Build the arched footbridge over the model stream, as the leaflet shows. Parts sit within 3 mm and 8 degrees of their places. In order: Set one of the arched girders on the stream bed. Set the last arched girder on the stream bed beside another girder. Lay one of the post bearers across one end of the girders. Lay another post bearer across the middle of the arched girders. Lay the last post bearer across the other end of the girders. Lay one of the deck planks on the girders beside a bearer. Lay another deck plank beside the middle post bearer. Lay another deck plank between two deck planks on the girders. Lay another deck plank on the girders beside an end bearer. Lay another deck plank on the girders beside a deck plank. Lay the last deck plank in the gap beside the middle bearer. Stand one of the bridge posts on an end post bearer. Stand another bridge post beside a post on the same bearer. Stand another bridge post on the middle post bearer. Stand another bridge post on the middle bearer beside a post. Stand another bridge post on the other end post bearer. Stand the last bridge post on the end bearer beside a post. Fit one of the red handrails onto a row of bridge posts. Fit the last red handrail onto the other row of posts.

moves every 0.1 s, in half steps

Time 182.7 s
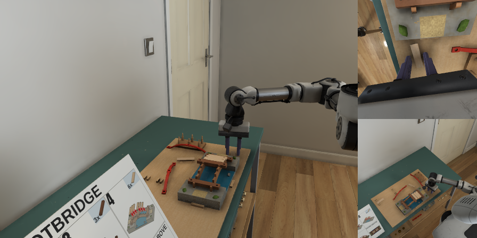C520 R549627489501600499403501525030e639570495

R500514500
R500508500
R500504500
R500502500
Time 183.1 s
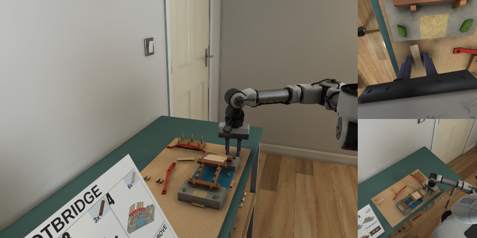C520 R549629489501600499403501525030e639571495

R500502500500500500483
hold
hold
hold
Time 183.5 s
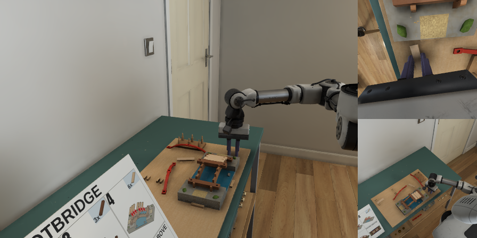C520 R549629489501600499403501525018e639571495

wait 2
R500496500500500500494
R500488500
R499474498
R497456493500494500500
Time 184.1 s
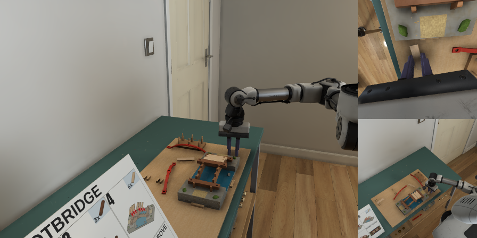C520 R549626489501600499403501525017e639569495

R491440484500488500500
R483442470500478500500
R475452456500468500500
R472464449500462500500
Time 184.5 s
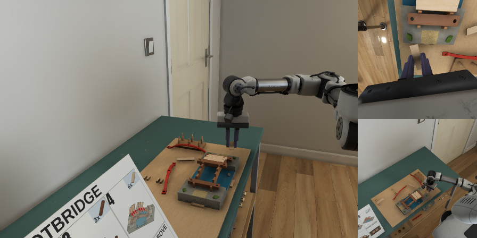C520 R546615483501600500401501510017e634563496

R469474448500462500500
R469480448500462500500
R468484446500462500500
R470488445500460500500
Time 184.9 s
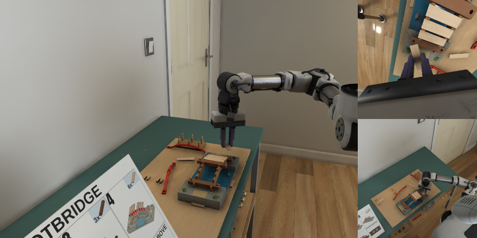C520 R539610471501600500402501482017e624561497

R471490447500460500500
R471490447498462501500
R468492446498462501500
R468496446500462500500
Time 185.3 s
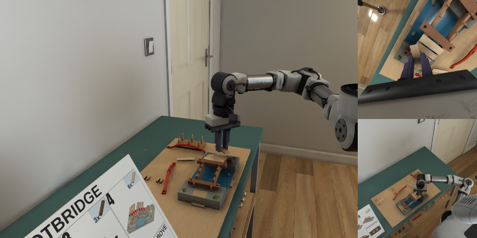C520 R532608460500600500411500454017e613560498

R469498448500462500500
R471498447500462500500
R471500447500462500500
R468502446500460500500e438508492
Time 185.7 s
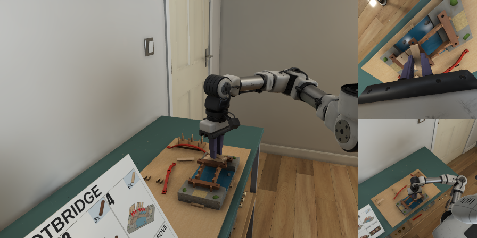C520 R526608448501600500428501431017e601559497

R468502446498460501500e436512488
R471504447498462501500
R473506451500466500500
R476508460500472500500
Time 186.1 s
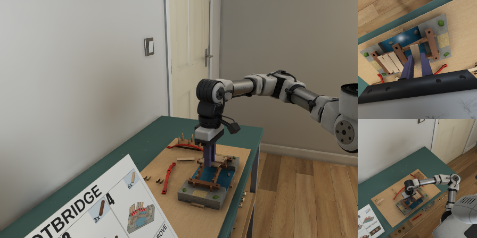C520 R520608437501600500450500413017e588561495

R483510470500478500500
R490512482500486500500
R497510493
R499508498
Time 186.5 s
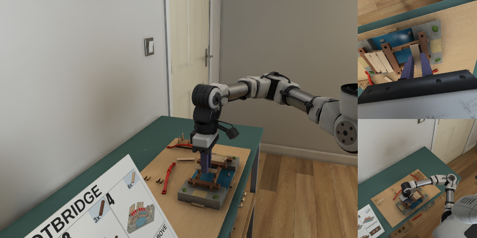C520 R517611433501600500460501408017e583562493

hold
R500502500
hold
hold
R501508502
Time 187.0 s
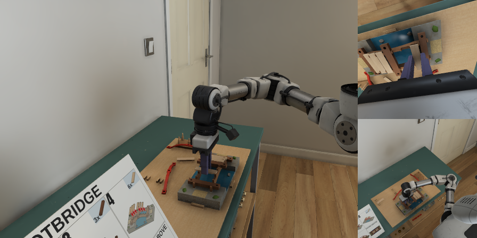C520 R517611433501600500460500408017e583562493

R501516502
R501520502
R500520500
R500516500
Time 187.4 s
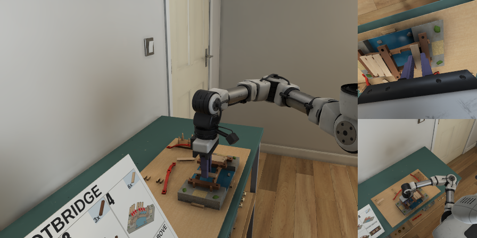C520 R517615433501600500460501408017e583564493

R500512500
R500506500
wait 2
R500500500500500500510
hold
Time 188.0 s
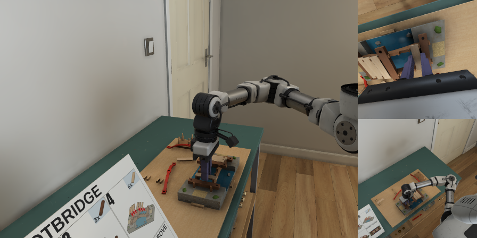C520 R517617433501600500460501408017e583565493

hold
hold
hold
hold
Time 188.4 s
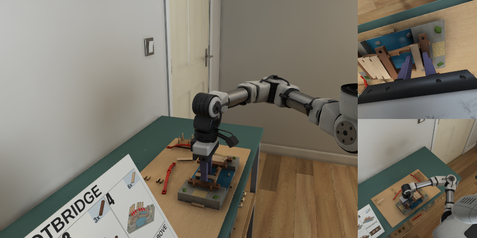C520 R517617433501600500460501408027e583565493

R500496500
R500486500
R500476500
R500466500
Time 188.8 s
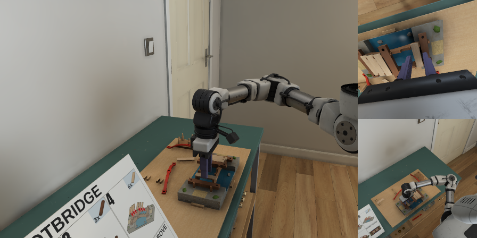C520 R517613433501600500460501408027e583564493

R495468498500500500540
R482480494500500500540
R465494489500498500540
R442502481500498500540
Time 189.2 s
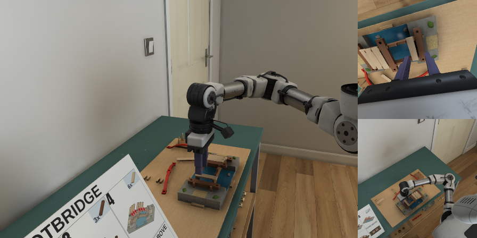C520 R512609431501600500461500408044e580561492

R422508475500498500540
R409514471500498500529
R404516469
R402520468
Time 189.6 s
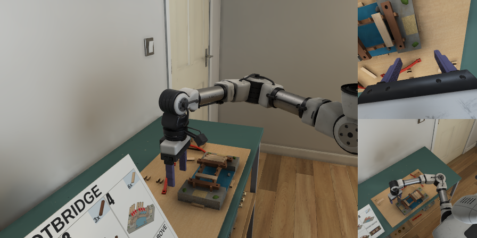C520 R492612425502600500461500408080e564561483

R402522468501498502500
R402524468
R404524469
R407524470
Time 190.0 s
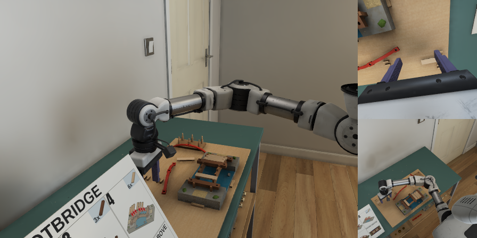C520 R472617418501600500462500407080e548563470

R420526475501498502500
R439524480
R460520489
R481516495
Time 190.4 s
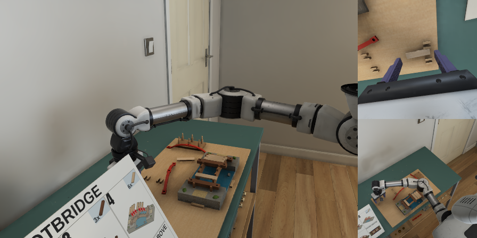C520 R460621415501600500463500407080e539566459

R494512501
R500506500
hold
R500502500
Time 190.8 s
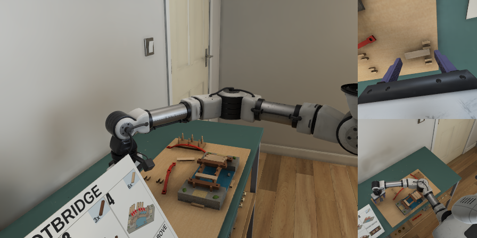C520 R460623415500600500463500407080e538567459

hold
hold
hold
R500506500
R500512500
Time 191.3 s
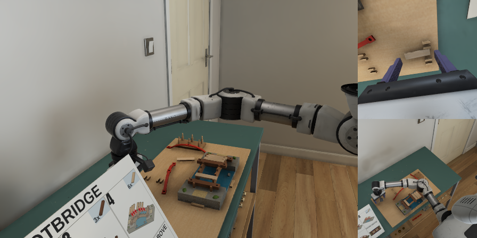C520 R460624415500600500463500407080e538567459

R500520500
R502524499
R502522499
R501514502
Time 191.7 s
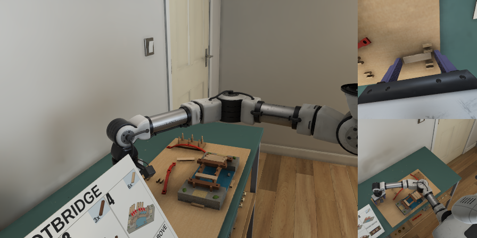C520 R460628415500600500463500407080e538569459

R499506503
R500504500
hold
hold
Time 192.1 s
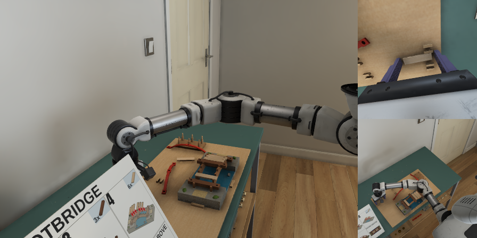C520 R460629415500600500463500407080e539570459

R498500501498500501483
hold
R500500500
hold
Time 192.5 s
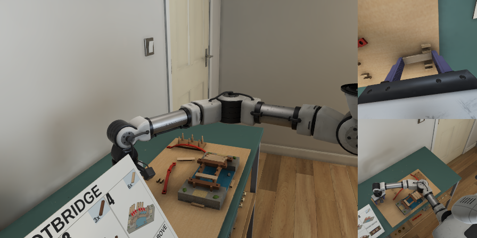C520 R460629414500600499463499407068e539570459

hold
hold
R502496504501500497494
R502488504
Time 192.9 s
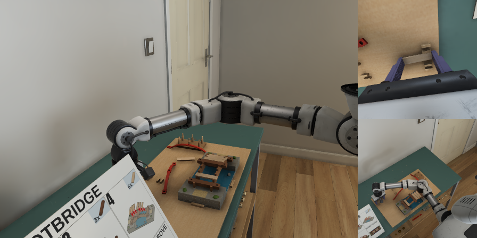C520 R460629414501600499463499407068e538570459

R502478506
R505472507501502502500
R510474509500506500500
R518480507500514500500
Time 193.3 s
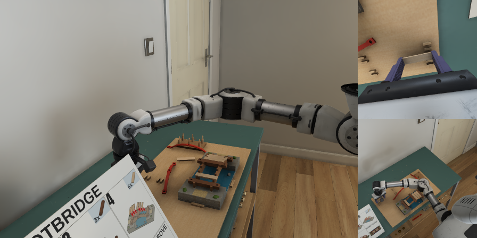C520 R461623416500600499460499409067e539567460

R528482510500522500500
R539482514500530500500
R547482519499536498500e532494539
R550482520499538498500e534498540
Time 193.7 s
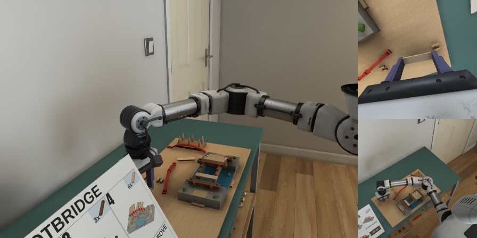C520 R470620419500600499440500420067e545565467

R548484521500538500500
R547484519500538500500
R549484518499538498500
R549486518499538498500
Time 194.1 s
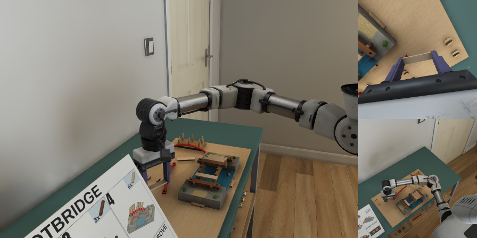C520 R480616423500600499420500440067e553564475

R547486519500538500500
R547486519500538500500
R550486520499538498500
R550488520501538497500
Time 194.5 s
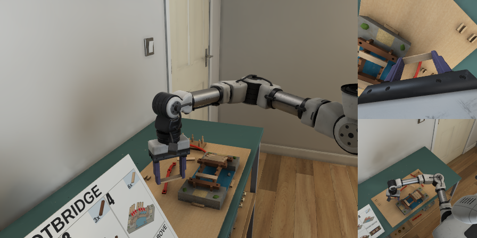C520 R491614427500600499406500466067e561562482

R547488519502538499500
R547488519500538500500
R550488520500538500500
R550488520499538498500
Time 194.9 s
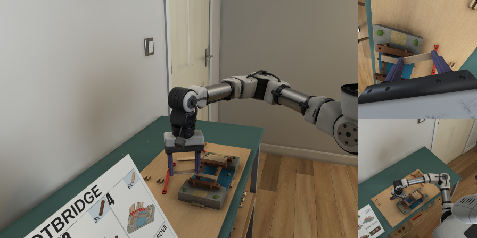C520 R502611431500600500400500493067e570559487

R547488519499538498500
R547490519500538500500
R549492518500536500500
R547494519500536500500
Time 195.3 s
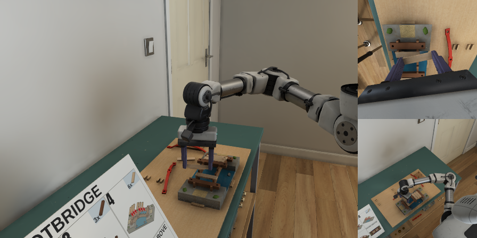C520 R512609435500600500402500521067e581557491

R544494516499534498500
R536496513499528498500
R526500511500520500500
R514506507502512499500
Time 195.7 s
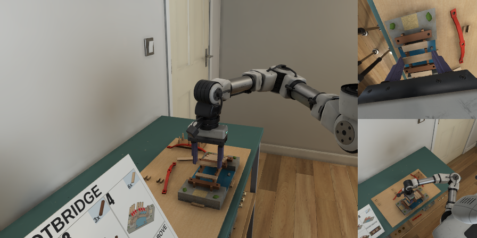C520 R519609438500600500408500539067e589556494

R505510502
R500508500
R500506500
hold
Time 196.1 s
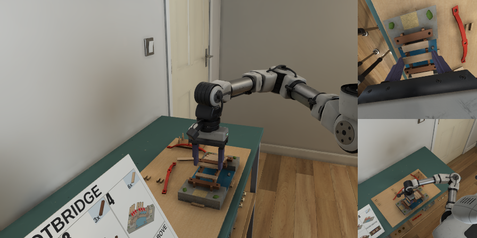C520 R519610438501600500408501540067e589556494

hold
hold
R501506502498500501500
R502512504
R501518502
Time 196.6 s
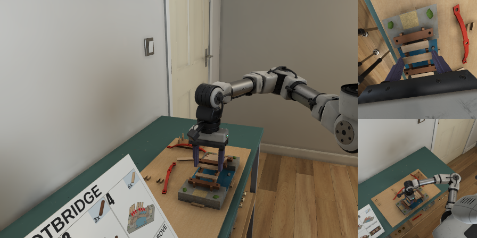C520 R519612439501600499408501540067e590557495

R500520500
R500518500
R500512500
hold
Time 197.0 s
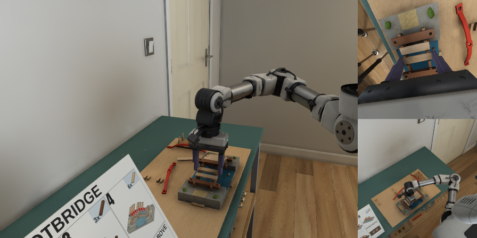C520 R519615439500600500408501540067e590559495

hold
R500504500500500500510
hold
hold
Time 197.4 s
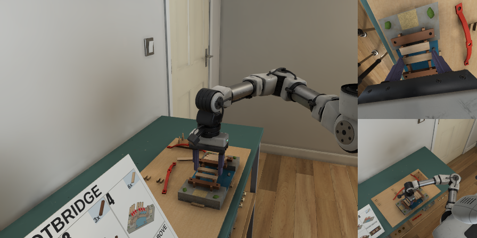C520 R519615439500600500408500540071e590559495

hold
hold
hold
R500494500
R500488500
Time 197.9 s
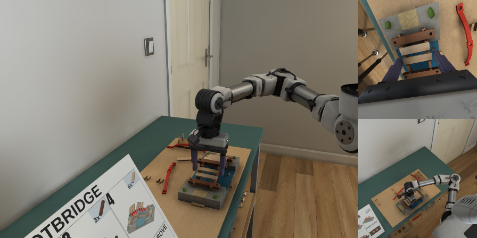C520 R519615439500600500408500540077e590559495

R500476500500500500503
R500466500
R497464508500498500500
R492474523500494500500
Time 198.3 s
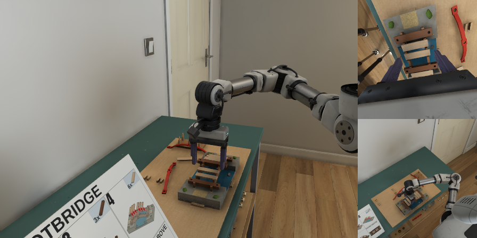C520 R519609439500600500408500540080e590556494

R484484544500490500500
R475494565500484500500
R468502583500478500500
R466510593500476500500
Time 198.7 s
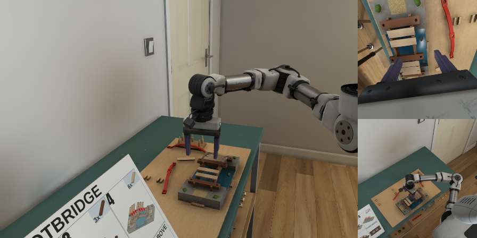C520 R514607452500600499404500529080e593557495

R466518593500476500500
R466524593500476500500e502526504
R467530590502476499500e492528501
R467538586503478501500
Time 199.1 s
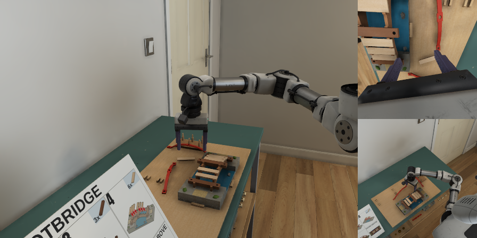C520 R507612472501600499401501511080e593562496

R471542571501482502500
R482546549501486502500
R488540527
R496526510
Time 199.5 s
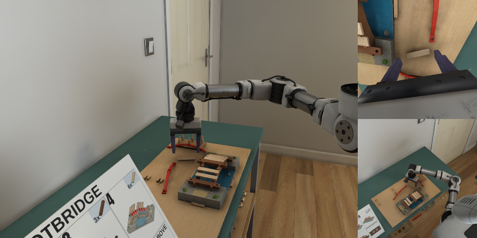C520 R503621483500600499400500501080e592567496

R498514501
R500508500500500500500
hold
hold
